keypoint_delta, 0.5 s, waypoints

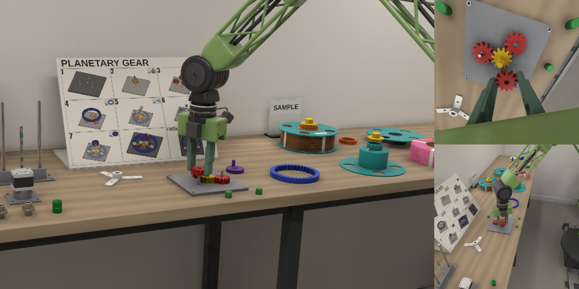R -15 481 1576, 0 100 0, 84 0 -55, 38. Base. Camera 521, 1 25 97, 100 -6 0

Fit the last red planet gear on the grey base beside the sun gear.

R500525500507499495492499505
